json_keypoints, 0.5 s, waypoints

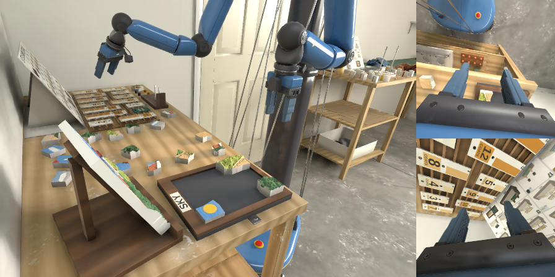R 585 -398 164, 29 -40 -87, 80 59 0, 66. L 219 235 141, 0 0 -100, 0 100 0, 60. Base. Camera 815 748 416, -50 -75 -44, -84 54 5
{"right": {"points": [549.3, -350.0, 268.5, 550.0, -423.8, 164.5, 619.2, -372.7, 164.3]}, "left": {"points": [218.9, 235.7, 261.4, 219.0, 275.3, 141.3, 218.6, 195.6, 141.5]}, "base": [0.0, 0.0, 0.000]}

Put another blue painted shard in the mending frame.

{"right": {"points": [548.5, -350.6, 269.3, 549.3, -424.4, 165.3, 618.4, -373.3, 165.1]}, "left": {"points": [219.3, 234.2, 261.1, 219.6, 274.6, 141.2, 219.6, 194.8, 140.9]}, "base": [3.3, 16.3, 0.159]}
